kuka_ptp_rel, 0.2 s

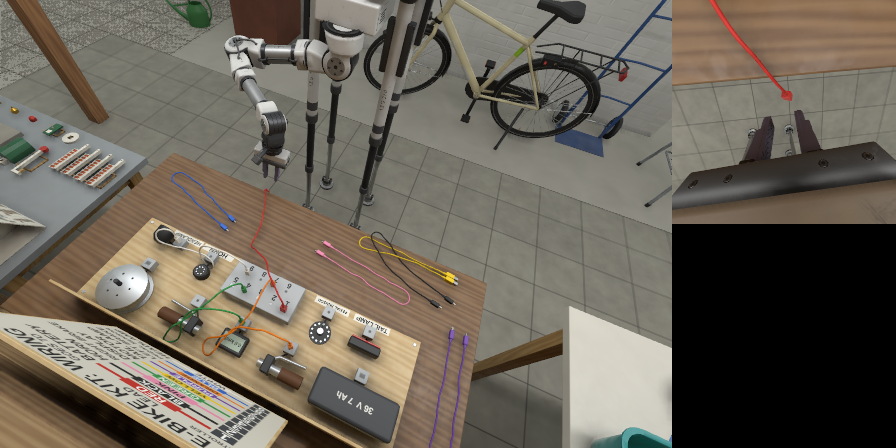R joints 84 83 -102 137 -111 87 -134, 572 -100 819, 10 -8 -99, 14 -99 10, 30. Torso joints 640. Base. Camera 1209 354 1658, -54 -16 -83, -40 91 9

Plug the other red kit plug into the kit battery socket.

PTP_REL {A1 -2.56, A2 -0.41, A3 -3.21, A4 1.29, A5 -7.27, A6 2.65, A7 10.22}
